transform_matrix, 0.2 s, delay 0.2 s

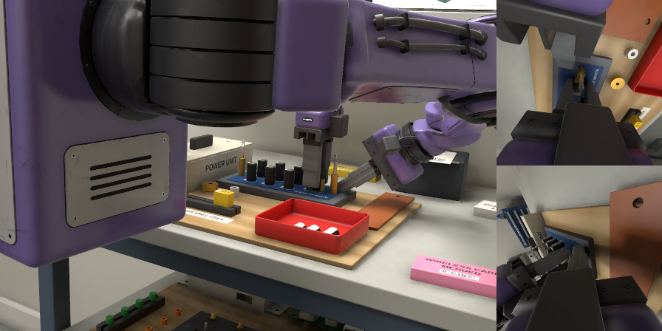R 615 -84 37, -8 78 -63, 7 -62 -78, 0. L 580 -41 47, 1 0 -100, -99 -11 -1, 25. Base. Camera -258 -519 288, 78 58 -23, 61 -79 5
right matrix: 0.994 0.072 -0.082 0.615 0.109 -0.622 0.775 -0.084 0.005 -0.780 -0.626 0.037; gripper: 0.000
left matrix: 0.111 -0.994 0.012 0.580 -0.994 -0.111 0.002 -0.041 -0.001 -0.012 -1.000 0.047; gripper: 0.025
base: 0.000 0.000 0.000

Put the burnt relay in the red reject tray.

right matrix: 0.994 0.072 -0.084 0.614 0.110 -0.641 0.760 -0.084 0.001 -0.764 -0.645 0.021
left matrix: 0.111 -0.994 0.006 0.585 -0.994 -0.111 0.004 -0.042 -0.003 -0.006 -1.000 0.044
